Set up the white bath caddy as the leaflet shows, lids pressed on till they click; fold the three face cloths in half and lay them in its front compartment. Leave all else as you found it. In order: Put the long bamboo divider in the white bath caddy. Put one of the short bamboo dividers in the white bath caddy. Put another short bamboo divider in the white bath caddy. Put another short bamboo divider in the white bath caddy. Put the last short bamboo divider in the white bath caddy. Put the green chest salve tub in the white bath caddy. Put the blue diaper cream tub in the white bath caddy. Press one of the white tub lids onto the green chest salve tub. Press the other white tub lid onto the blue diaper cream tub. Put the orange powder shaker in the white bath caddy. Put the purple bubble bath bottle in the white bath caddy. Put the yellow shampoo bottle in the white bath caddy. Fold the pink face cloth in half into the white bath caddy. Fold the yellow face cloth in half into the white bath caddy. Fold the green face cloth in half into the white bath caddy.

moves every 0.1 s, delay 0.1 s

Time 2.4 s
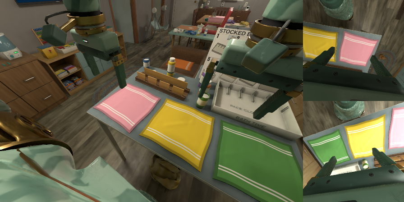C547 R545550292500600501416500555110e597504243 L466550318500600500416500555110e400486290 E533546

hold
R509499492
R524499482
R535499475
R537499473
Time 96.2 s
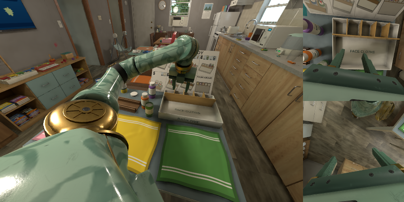C538 R599553198500600501453500588110e586517130 L535577368511596526592500460053e461549356 E562538

L469501488499502501500
L468501488499502501504
L468501488499502501500
L468501487499502501500
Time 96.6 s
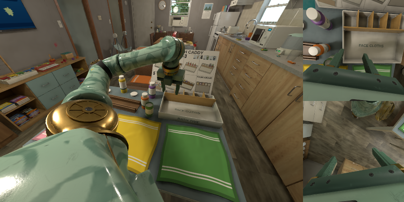C538 R599553198500600501453500588110e586517130 L521577363512596525591500458057e445545353 E562538

L470502488499502500500
L472502489499502500504
L473502491499502501500
L475503492499502501500
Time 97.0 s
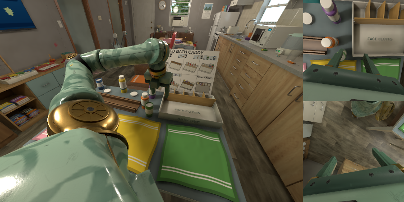C538 R599553198500600501453500588110e586517130 L507578358513596524589500455061e427536344 E562538

L478506493
L481509495499501500500
L486512498
L491513499
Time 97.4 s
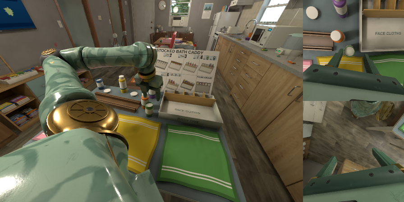C538 R599553198500600501453500588110e586517130 L498581355513597523588500453061e418532337 E562538

L495509499
hold
hold
hold
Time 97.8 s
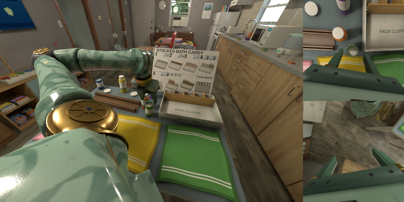C538 R599553198500600501453500588110e586517130 L496584355513597523588500453061e417532336 E562538

L500502501
L500506503500500500497e500505501
L500510503
L500512503501501500497
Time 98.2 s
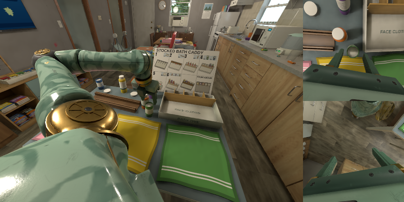C538 R599553198500600501453500588110e586517130 L496586356513597522588500453058e417532336 E562538

L500514502
L500513500
L500510499
L500507500
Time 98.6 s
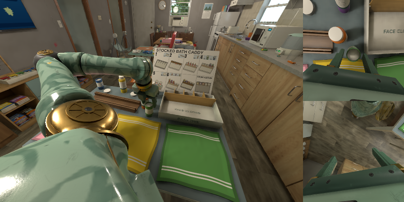C538 R599553198500600501453500588110e586517130 L496592356512596523588500452056e417533337 E562538

L500504500
hold
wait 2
L499499500500500500479
hold
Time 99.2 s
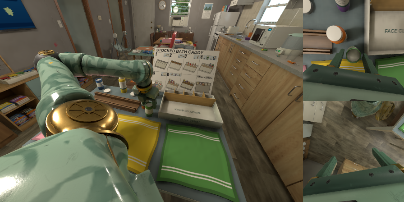C538 R599553198500600500453500588110e586517130 L496593356513596523588500452056e417533337 E562538

hold
hold
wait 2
L500494500500500500490
L500487500
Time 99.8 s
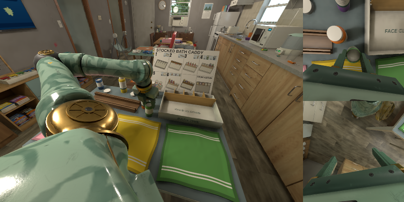C538 R599553198500600500453500588110e586517130 L496593356512596523588500452042e417533337 E562538

L500479500
L501474499500501500500
L505471500500502500500
L509471502500503500500e510504509
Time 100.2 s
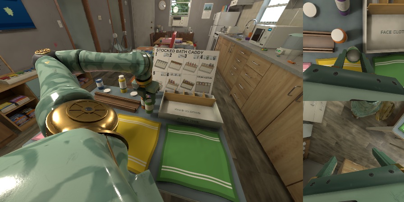C538 R599553198500600500453500588110e586517130 L497583356513596523587500451042e418532337 E562538

L513475503500504500500
L516481503500504500500
L518487503500503500500
L519492503500503500500
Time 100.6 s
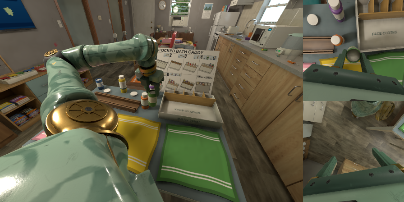C538 R599553198500600500453500588110e586517130 L502574357514597522585500447042e423534341 E562538

L521494504500503500500
L522495505500503500500
L524496505500503500500
L527495506501503499500
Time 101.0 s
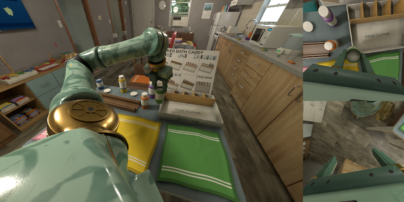C538 R599553198500600500453500588110e586517130 L511571359515597521582500443042e433538348 E562538

L528495507501503499500
L529496507500503500500
L530497507500503500500
L530497507501503499500
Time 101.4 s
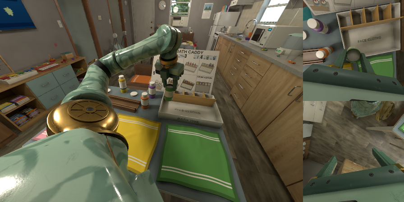C538 R599553198500600500453500588110e586517130 L525570363516597520579500439042e452547355 E562538

L530497507501503499500
L530497507501503500500
L529498507501503500500
L528499507500503499500
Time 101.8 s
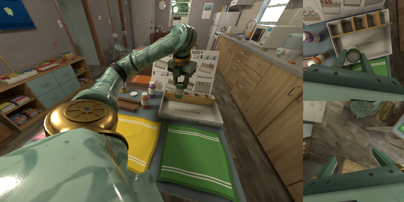C538 R599553198500600500453500588110e586517130 L537569366516597519576500435042e464549357 E562538

L528499508500503499500
L527499507
L527499507501502499500
L527499508501502499500
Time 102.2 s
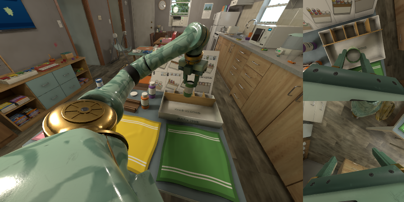C538 R599553198500600500453500588110e586517130 L551569369517597518573500432042e480552356 E562538

L527500508501502500500
L528500508
L528500508501502499500
L527500508
